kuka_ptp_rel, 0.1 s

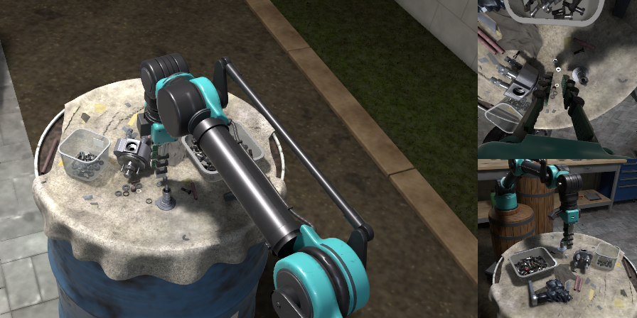R joints -53 58 85 0 85 -80, 752 673 72, 5 7 -100, -73 -68 -8, 19. Camera -100 260 1009, 70 19 -69, 36 -93 11

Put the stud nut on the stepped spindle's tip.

PTP_REL {A1 0.02, A2 1.86, A3 -0.55, A4 0.03, A5 1.27, A6 2.84}
